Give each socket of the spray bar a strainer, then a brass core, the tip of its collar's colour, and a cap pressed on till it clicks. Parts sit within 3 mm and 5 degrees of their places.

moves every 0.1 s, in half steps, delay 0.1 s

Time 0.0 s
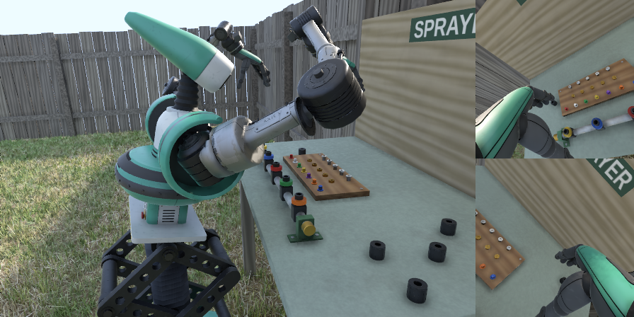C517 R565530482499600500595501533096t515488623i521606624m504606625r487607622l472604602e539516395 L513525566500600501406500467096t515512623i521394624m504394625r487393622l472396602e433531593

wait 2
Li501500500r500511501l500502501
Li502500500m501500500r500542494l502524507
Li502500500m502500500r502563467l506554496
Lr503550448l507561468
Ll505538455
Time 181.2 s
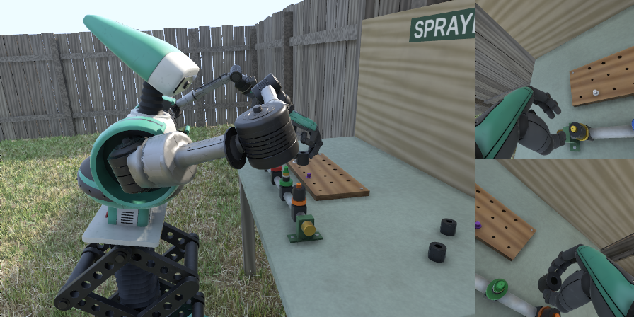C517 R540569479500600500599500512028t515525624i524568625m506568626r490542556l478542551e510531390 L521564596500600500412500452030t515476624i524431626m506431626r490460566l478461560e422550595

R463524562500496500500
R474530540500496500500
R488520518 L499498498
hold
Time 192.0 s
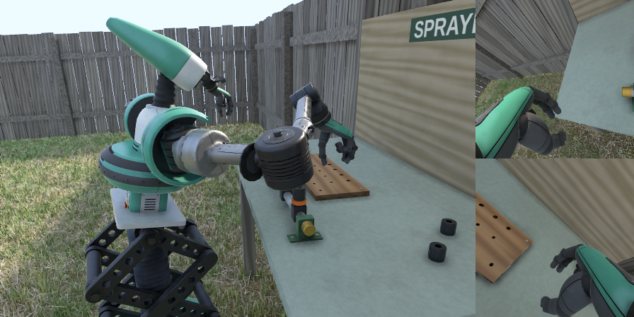C517 R567577478500600500598500522052t515513624i523580625m506580625r490540566l479539560e517544392 L481565640500600500431500427030t515476624i524431626m506431626r490460566l478461560e387550608

R553532422500510500500
R559536413500510500500
R561538412500508500500
R562536411500510500500
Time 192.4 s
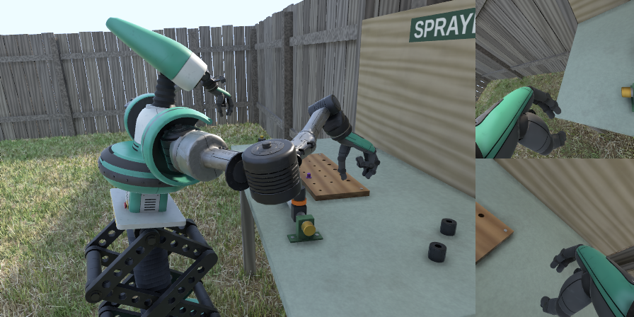C517 R578583462500600500599500515052t515513624i523580625m506580625r490540566l479539560e511547386 L481564640500600500431500427030t515476624i524431626m506431626r490460566l478461560e387550608

R561536409499510498500
R561538409499510498500
R561538409500510500500
R562536411500510500500
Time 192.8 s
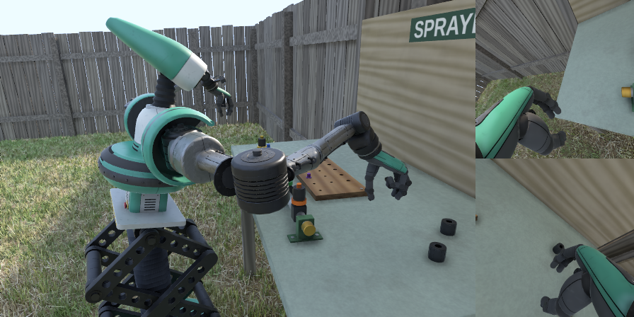C517 R591591443500600500600500509052t515513624i523580625m506580625r490540566l479539560e506549381 L481564640500600500431500427030t515476624i524431626m506431626r490460566l478461560e387550608

R561536412499510498500
R559536416499510498500
R555536421499508498500
R543528436499508498500
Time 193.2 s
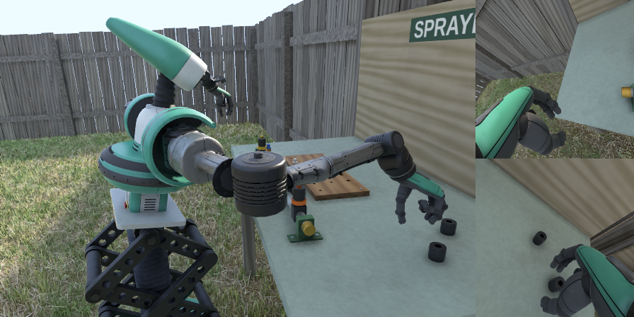C517 R603599425499600500600501502052t515513624i523580625m506580625r490540566l479539560e505551381 L481564640500600500431500427030t515476624i524431626m506431626r490460566l478461560e387550608

R531520454
R516510477502504499500
hold
R500498500
